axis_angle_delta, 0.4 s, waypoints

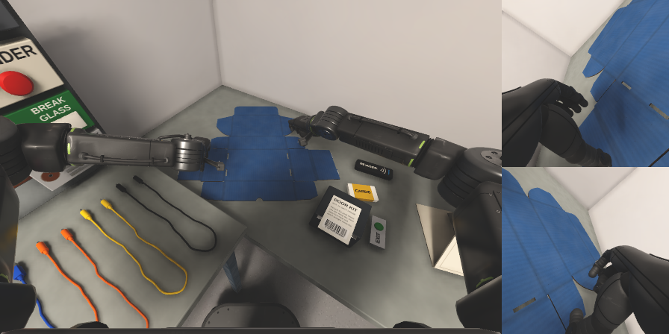R 666 -165 72, 23 -2 -97, 88 43 20, 30, tips 13 10 91, 13 69 92, 5 37 63, -9 33 56, -18 33 50. L 561 153 74, 20 16 -97, -98 8 -19, 66, tips 13 0 105, 18 -79 106, 3 -78 105, -10 -79 102, -24 -80 90. Base. Head 0 50. Camera 131 0 543, 64 0 -77, 0 -100 0

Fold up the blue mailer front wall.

right position: -9.2 7.4 0.6; rotation: 0.20 0.27 0.94 8.9; gripper: 2.6; thumb: 0.0 0.4 -0.1; index: 0.0 -0.5 -0.1; middle: 0.0 0.0 -0.1; ring: 0.0 0.0 -0.1; little: 0.0 0.0 0.0
left position: 2.4 -3.6 1.1; rotation: 0.13 0.06 -0.99 20.5; thumb: 0.0 0.0 0.0; index: 0.0 0.0 0.0; middle: 0.0 0.0 0.0; ring: 0.0 0.0 0.0; little: 0.0 0.0 0.0
